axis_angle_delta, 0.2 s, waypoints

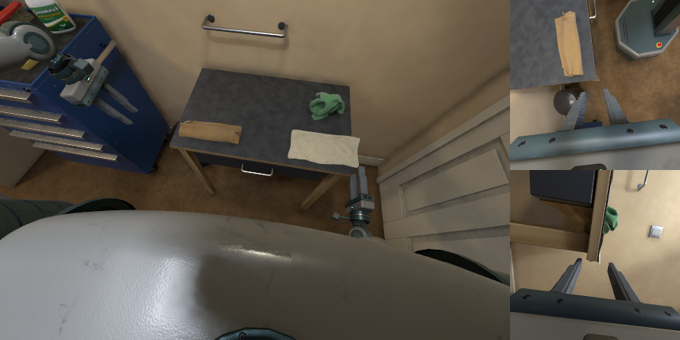R 485 -362 756, 100 -2 0, 0 0 100, 60. L 480 504 962, 8 -25 -97, -100 0 -8, 39. Base. Camera 112 10 1472, 41 6 -91, 15 -99 0

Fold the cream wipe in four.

right position: 3.0 0.1 0.0; rotation: -0.40 0.91 0.09 0.2
left position: 0.0 0.0 0.0; gripper: 3.9
base: 0.0 0.0 0.0
